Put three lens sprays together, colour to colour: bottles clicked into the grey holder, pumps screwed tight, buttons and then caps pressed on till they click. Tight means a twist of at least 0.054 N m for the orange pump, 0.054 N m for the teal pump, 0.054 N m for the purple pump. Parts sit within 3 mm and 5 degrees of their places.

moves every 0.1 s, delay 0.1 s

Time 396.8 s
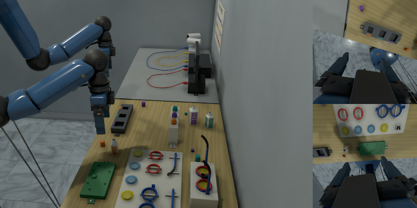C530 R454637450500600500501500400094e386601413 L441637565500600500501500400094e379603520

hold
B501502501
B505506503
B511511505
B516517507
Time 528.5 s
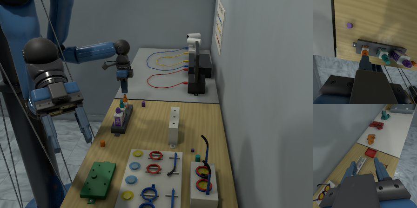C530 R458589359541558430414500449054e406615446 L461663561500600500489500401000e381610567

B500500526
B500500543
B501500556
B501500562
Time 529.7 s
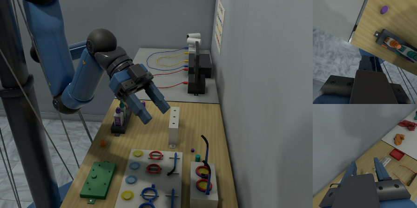C530 R500589387560558445433500426054e425615455 L443663581500600500519500402000e366610563

hold
R503506508501499502477 L501491504500499499500
R507514516503497503500 L502480509500498498500
R511523526505495505500 L506473520501496496500
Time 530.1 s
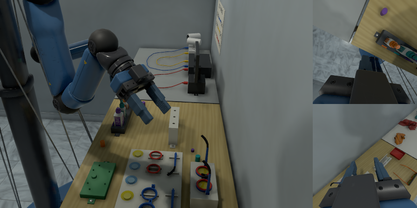C530 R501591390560560446434499425054e425615455 L444660583501600500520500402000e366611562

R514530534506494508500 L510469531502493493500
R516534538507493509500 L511468539503491491500
R517534539507492509500 L511469544503490490500
R517535540507492509500 L512471546504489490500
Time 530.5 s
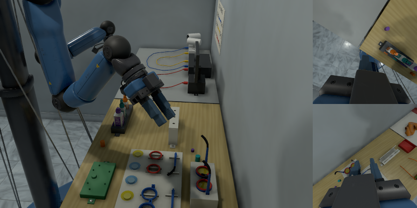C530 R509606406556572460442499418031e423615460 L448645599515599504532499405000e375613558

R516535540507492510500 L511472546505488490500
R516535540506492510500 L509471547506488489500
R516534540506492510500 L508471547506488489500
R515534539506493510500 L506470547507488489500
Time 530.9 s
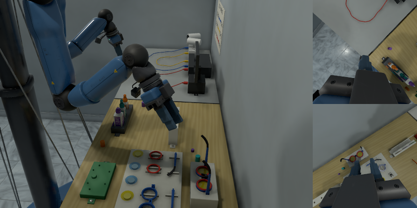C530 R516622424548584473452499412031e424615461 L453632620529594516549499413000e386615561

R515533539505493510500 L505469546508487489500
R515534539505492510500 L503469545508487490500
R516534539505492510500 L501469543508487490500
R515534539505492510500 L500469542509487490500
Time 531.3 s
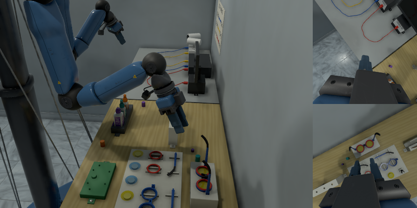C530 R522635439538591483461499408031e427615462 L454620638538587530563500422000e393616567

R515533539504492510500 L498469540510487490500
R515533539504493511500 L496468538510488491500
R514533538504493511500 L494468536510488492500
R514534537503493510500 L492468535511487492500
